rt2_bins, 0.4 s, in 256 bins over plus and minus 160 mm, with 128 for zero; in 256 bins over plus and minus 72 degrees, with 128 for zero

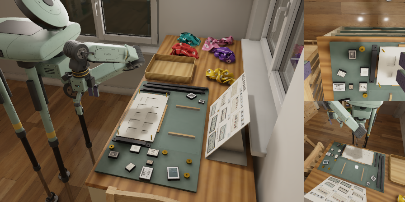R 428 -243 298, 0 0 -100, 0 100 0, 120. Base. Camera 905 -985 922, -21 78 -59, 97 24 -2

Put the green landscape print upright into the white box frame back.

0 128 128 128 128 128 128 0 135 139 127
